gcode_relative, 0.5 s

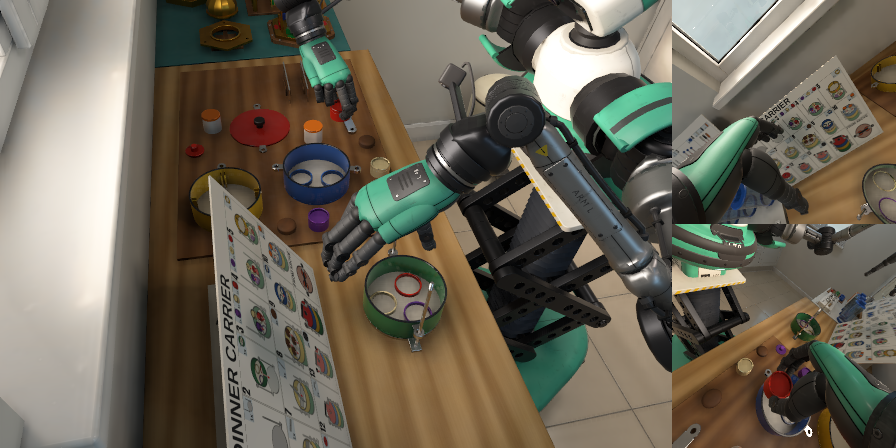R 450 -155 169, -14 -5 -99, -29 96 0, 35, tips 16 20 125, 24 71 125, 6 71 125, -10 43 56, -22 42 51. L 505 334 316, 0 0 -100, -100 0 0, 96, tips 15 12 123, 21 -106 124, 4 -106 125, -13 -107 122, -28 -104 102. Base. Camera 646 716 802, -15 -66 -74, -98 19 2

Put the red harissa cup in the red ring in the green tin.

T1 G91 G1 X-16.6 Y111.8 Z36.9 A0.2 B-0.1 C10.7 S20.9
